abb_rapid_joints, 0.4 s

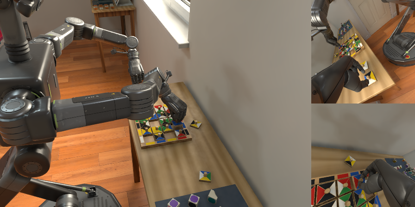R joints 92 -4 -107 68 61 -90 117, 559 31 57, 0 0 -100, 75 -66 0, 2, tips 15 34 124, 16 57 125, 7 44 65, -10 41 57, -22 41 52. L joints 90 73 -103 86 129 -68 -90, 417 379 51, 0 0 -100, 0 100 0, 10, tips 15 -29 125, 15 -65 126, 6 -43 74, -10 -40 66, -21 -39 59. Torso joints 255. Base. Camera 275 -806 781, 17 79 -58, 97 -22 -1
T_ROB_R: MoveAbsJ [92.1,-3.8,-106.6,67.7,60.6,-90.1,117.2], vmax, fine, tool0;
T_ROB_R: g_MoveTo 1.9;
T_ROB_R: Set_thumb [15.3,33.6,124.2];
T_ROB_R: Set_index [16.2,56.7,125.2];
T_ROB_R: Set_middle [6.8,44.2,65.0];
T_ROB_R: Set_ring [-10.3,41.4,57.3];
T_ROB_R: Set_little [-21.7,41.3,51.9];
T_ROB_L: MoveAbsJ [89.5,72.8,-103.0,86.4,128.8,-67.7,-89.8], vmax, fine, tool0;
T_ROB_L: g_MoveTo 10.4;
T_ROB_L: Set_thumb [15.0,-28.8,124.6];
T_ROB_L: Set_index [14.9,-65.3,125.8];
T_ROB_L: Set_middle [6.5,-43.0,73.8];
T_ROB_L: Set_ring [-9.9,-40.1,65.6];
T_ROB_L: Set_little [-21.1,-39.1,59.5];
Set_torso [255.3];
Set_base [0.0,0.0,0.0];

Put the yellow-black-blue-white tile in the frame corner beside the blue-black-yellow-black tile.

T_ROB_R: MoveAbsJ [91.5,-4.2,-106.8,66.7,60.4,-89.9,117.4], vmax, fine, tool0;
T_ROB_R: g_MoveTo 0.4;
T_ROB_R: Set_thumb [16.0,40.2,122.6];
T_ROB_R: Set_index [17.1,51.1,123.2];
T_ROB_R: Set_middle [6.8,44.2,64.8];
T_ROB_R: Set_ring [-10.4,41.6,57.2];
T_ROB_R: Set_little [-21.2,40.4,52.4];
T_ROB_L: MoveAbsJ [88.5,72.3,-103.1,85.7,129.0,-67.0,-90.5], vmax, fine, tool0;
T_ROB_L: g_MoveTo 10.8;
T_ROB_L: Set_thumb [15.0,-28.6,124.6];
T_ROB_L: Set_index [14.8,-65.0,125.8];
T_ROB_L: Set_middle [6.3,-43.4,73.6];
T_ROB_L: Set_ring [-9.9,-40.1,65.7];
T_ROB_L: Set_little [-20.8,-39.2,59.6];
Set_base [0.1,0.0,0.0];
